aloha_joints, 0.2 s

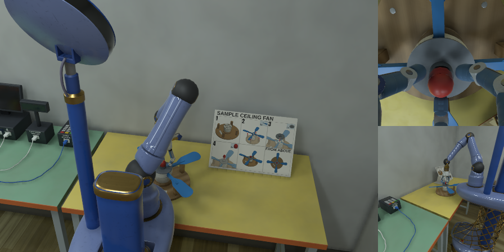R joints 51 32 58 131 -45 39 -153, 396 -9 125, 0 0 -100, -98 -21 0, 38, tips 0 -27 146, 23 14 147, -23 13 147. Torso joints 594. Base. Camera -931 -302 1210, 83 11 -54, 16 -99 4
[0.893, 0.554, 1.005, 2.293, -0.781, 0.686, -2.666, 0.27, 0.000, -0.027, 0.146, 0.023, 0.014, 0.147, -0.023, 0.013, 0.147, 0.594, 0.000, 0.000, 0.000]

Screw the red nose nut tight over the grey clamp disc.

[0.893, 0.551, 1.002, 2.296, -0.778, 0.682, -2.656, 0.23, 0.000, -0.024, 0.146, 0.020, 0.011, 0.147, -0.019, 0.011, 0.147, 0.594, 0.000, 0.000, 0.000]
